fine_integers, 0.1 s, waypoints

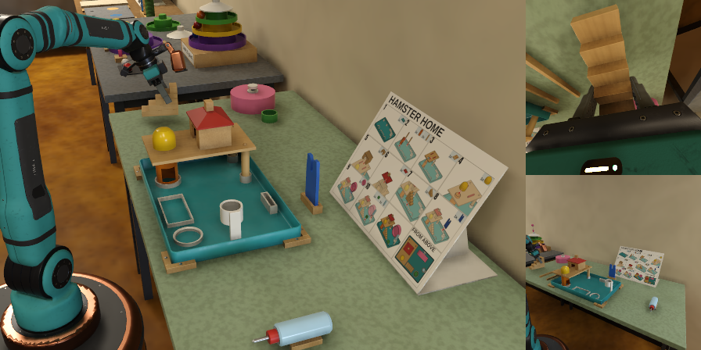R 636 266 87, 35 -20 -91, 47 88 -1, 55. Base. Camera -215 -1269 739, 56 68 -48, 77 -64 0
63584,26626,8691,6666,26535,-1535,5466,0,0,0

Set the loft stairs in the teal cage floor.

56972,18175,13768,2545,27934,-845,4204,-65,-35,1
